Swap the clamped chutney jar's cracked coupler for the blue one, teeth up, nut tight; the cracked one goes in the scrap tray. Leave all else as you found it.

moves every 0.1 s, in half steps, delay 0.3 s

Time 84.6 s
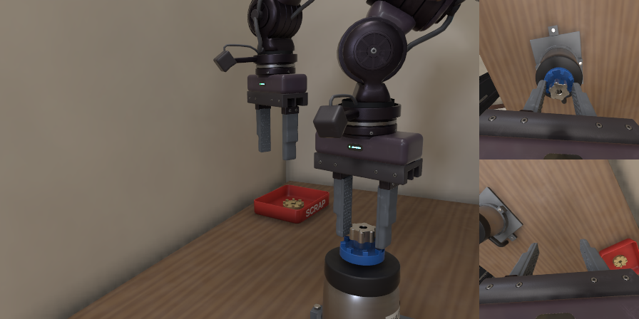C514 R513538416500600500454500589066e581448444 L534553364500600500417500555041e553458295

L502500496500392500500e497510502
L503500498500394500500e500502504
L503498498500392500500e499504505
L503498498500392500500e500502504
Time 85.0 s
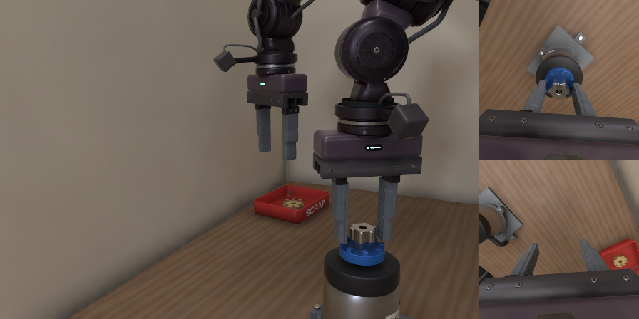C514 R513538416500600500454500589066e581448444 L534553364500600500403500475041e550462294

L503500498500392500500e500502504
L502498496500392500500e498506504
L503498498500392500500e500502504
L502500499500392500500e500502504
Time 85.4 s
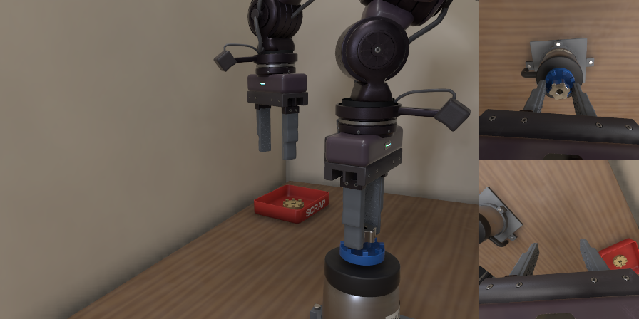C514 R513538416500600500454500589066e581448444 L534553364500600500454500411041e550462294

L503498498500392500500e500502504
L503498498500392500500e500502504
L501498497500392500500e500502504
L501498497500400500460e503496505
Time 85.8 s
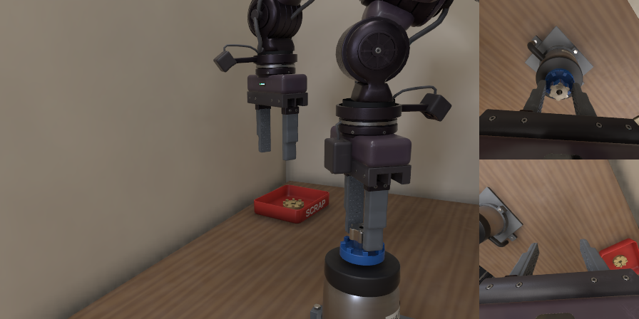C514 R513538416500600500454500589066e581448444 L534553364500600500535500406041e550463294

L503500498500438500500
hold
hold
hold
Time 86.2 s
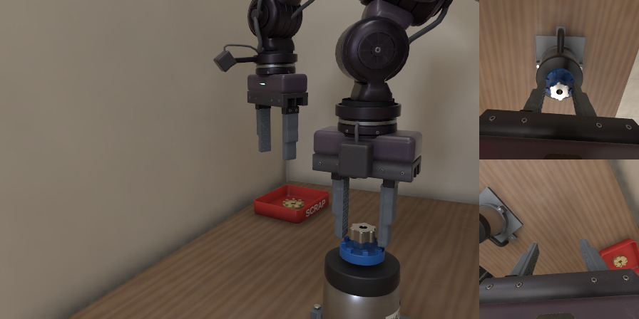C514 R513538416500600500454500589066e581448444 L534553364500600500590500456041e550462294

hold
L502498496500508500500
L502498496500548500500
L502498496500590500500e515474510
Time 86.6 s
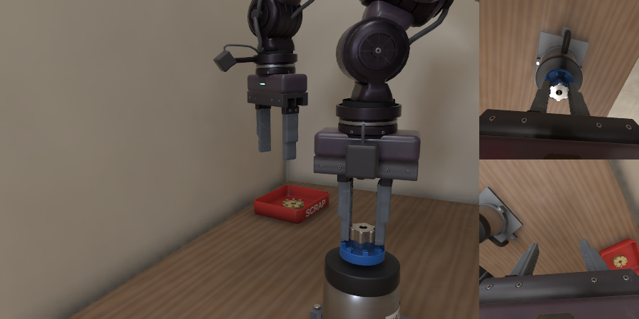C514 R513538416500600500454500589066e581448444 L534554364500600500591500459028e550462294

L502498496500608500500
L502498499500612500500
L502498499500612500500e522468517
L502498499500612500500
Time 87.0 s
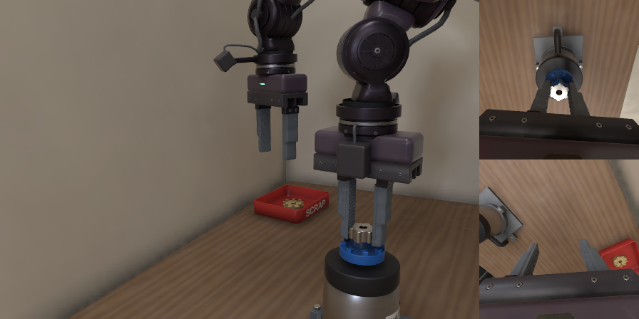C514 R513538416500600500454500589066e581448444 L534554364500600500563500422028e553458295

L502498499500612500500
L502498499501612502500e516484511
L502498499501610502500e506496506
L502498499501612502500e499504503
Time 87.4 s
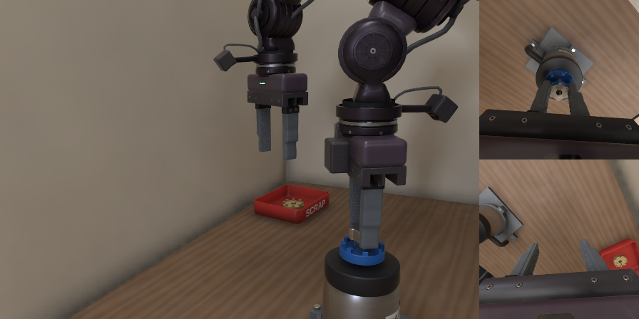C514 R513538416500600500454500589066e581448444 L534554364500600500482500402028e558451298

L502498499501612502500e497506502
L502498499501612502500e500500504
L503498501501612502500e500500504
L503498501501612502500e497504502
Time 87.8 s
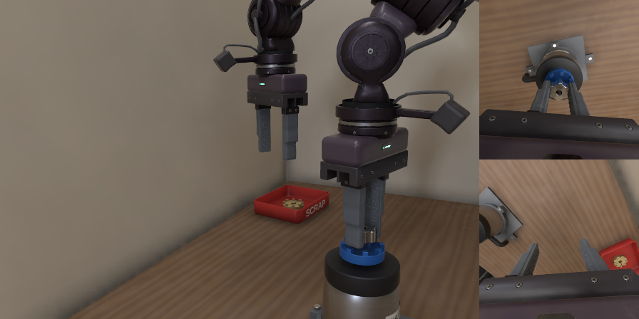C514 R513538416500600500454500589066e581448444 L534554364500600500413500451028e559450298

L503498501501612502500e496506500
L504498500501606502500e498504501
L504498500502586499500e498504501
L504498500502564499500
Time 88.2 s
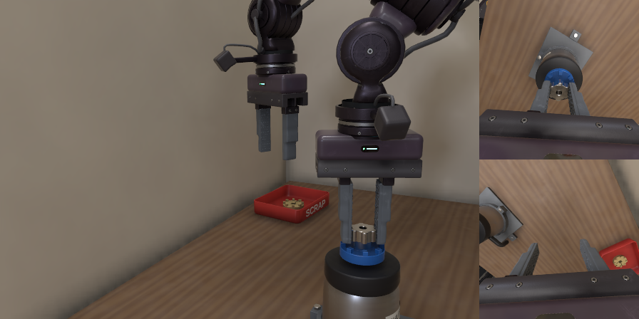C514 R513538416500600500454500589066e581448444 L534554364500600500406500534028e558450298

L504498500502554499500e497504502
L504498500500552500500
L504498500500552500500e498504501
L504498500502554499500e495508499
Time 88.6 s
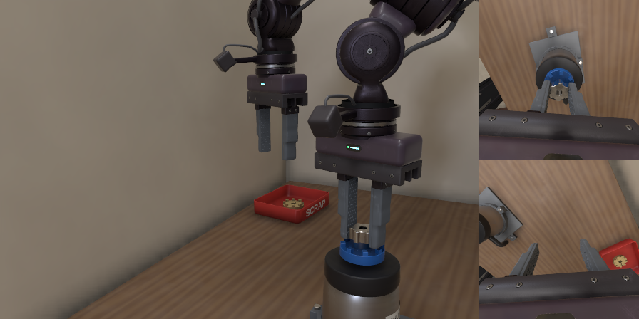C514 R513538416500600500454500589066e581448444 L534554364500600500442500582028e559450298

L504498500502556499500
L503498498500552500500e502500503
L503498498501534502500
hold
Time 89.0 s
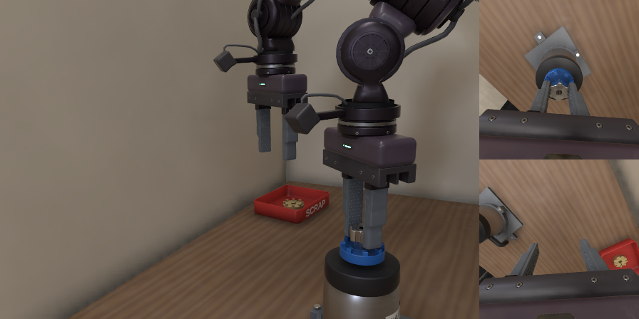C514 R513538416500600500454500589066e581448444 L534554364500600500477500597028e559450298

hold
hold
L502498499500504500520
hold
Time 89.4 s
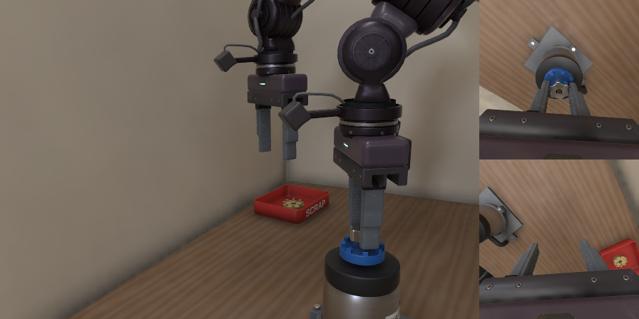C514 R513538416500600500454500589066e581448444 L534554364500600500495500600029e559450298

hold
hold
hold
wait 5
L502496496
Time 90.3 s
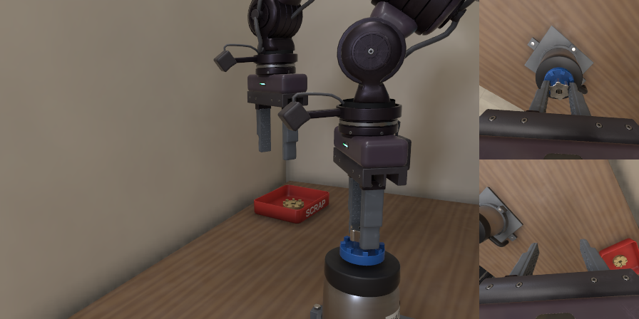C514 R513538416500600500454500589066e581448444 L534554364500600500496500600043e559450298

L502476496
L501454495
L486440480500494500500
L469440460500486500500
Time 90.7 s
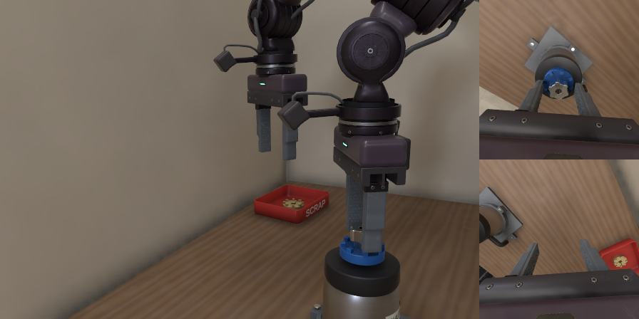C514 R513538416500600500454500589066e581448444 L534553364500600500496500600049e559449298

L452458440500480500500
L438478425500476500500
L431486420500472500500
L434488421500472500500
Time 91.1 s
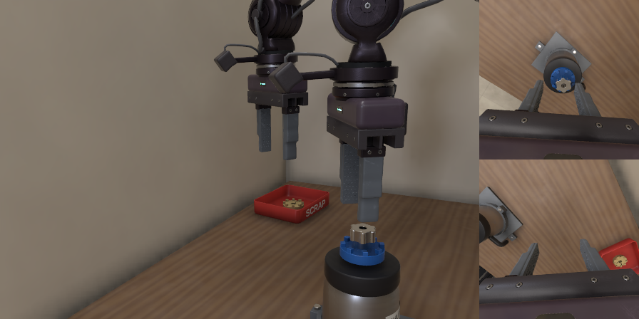C514 R513538416500600500454500589066e581448444 L529541358500600500489500599049e562443291

L438488425500474500500
L444488431500476500500
L454490444498480501500
L468492459498486501500
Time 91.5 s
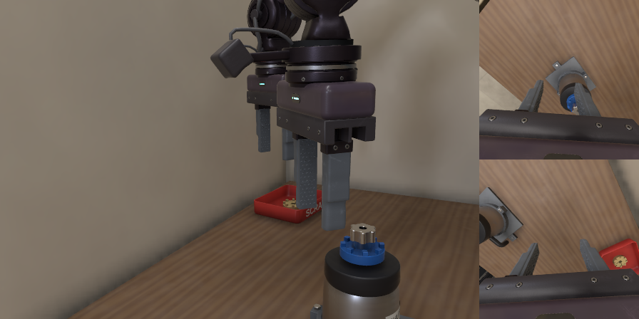C514 R513538416500600500454500589066e581448444 L513538341500600500469500595049e560443281

L485496479
L498498492500498500500
hold
hold
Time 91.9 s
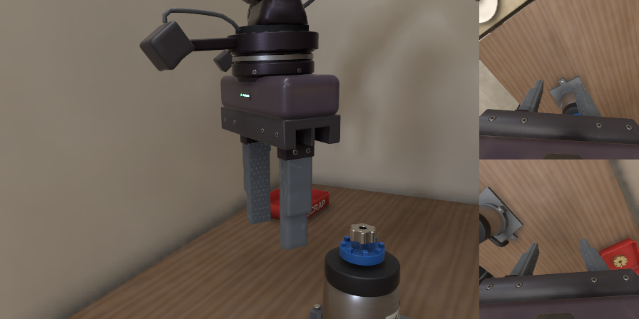C514 R513538416500600500454500589066e581448444 L504536330500600500457500590049e560444279

hold
hold
hold
hold
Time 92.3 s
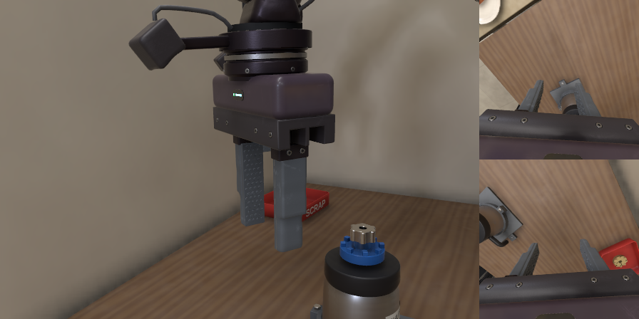C514 R513538416500600500454500589066e581448444 L504536330500600500456500590049e560444279

hold
hold
hold
hold
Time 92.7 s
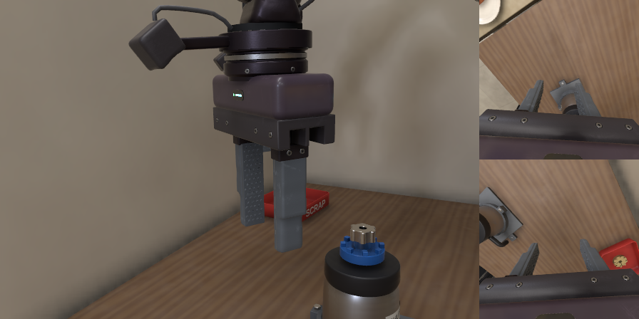C514 R513538416500600500454500589066e581448444 L504536330500600500456500590049e560444279

done
